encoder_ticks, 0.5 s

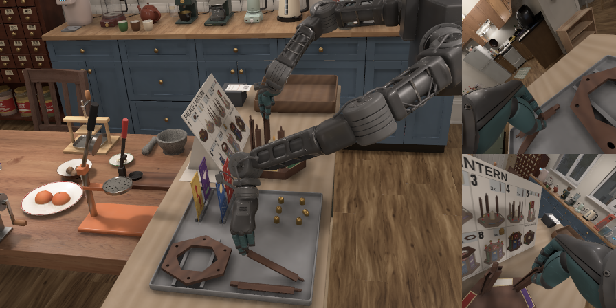R joints 83 31 -105 94 56 -98 137, 555 -190 173, 2 1 -100, 36 -93 -1, 4, tips 15 35 125, 23 54 125, 7 54 125, -10 43 55. L joints 76 48 -106 66 57 -79 114, 582 501 100, -9 1 -100, -10 -99 0, 1, tips 15 -35 124, 16 -58 125, 6 -44 68, -10 -41 60. Torso joints 514. Base. Camera 435 1578 988, 13 -87 -48, -99 -11 -7
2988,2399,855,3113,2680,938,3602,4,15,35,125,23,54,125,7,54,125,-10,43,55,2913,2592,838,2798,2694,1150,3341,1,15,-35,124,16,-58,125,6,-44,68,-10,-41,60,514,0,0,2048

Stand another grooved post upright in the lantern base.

2986,2399,855,3113,2679,941,3601,29,14,24,125,23,67,125,7,69,125,-10,41,60,3016,2751,832,3042,2713,977,3303,0,15,-40,123,17,-54,124,6,-43,68,-10,-41,61,514,0,0,2048
